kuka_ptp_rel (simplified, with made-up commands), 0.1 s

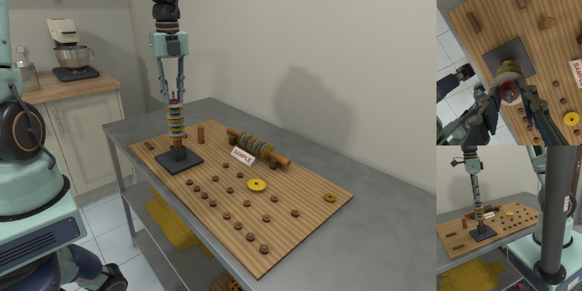R joints -54 14 -44 105 11 65 107, 444 121 255, 0 0 -100, 98 -19 0, 30. Torso joints 393. Base. Camera 92 -548 510, 54 68 -50, 79 -62 1

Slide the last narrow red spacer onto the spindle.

PTP_REL {A1 -0.08, A2 0.01, A3 0.04, A4 -0.13, A5 -0.03, A6 0.11, A7 0.16}
GRIP(41.3)
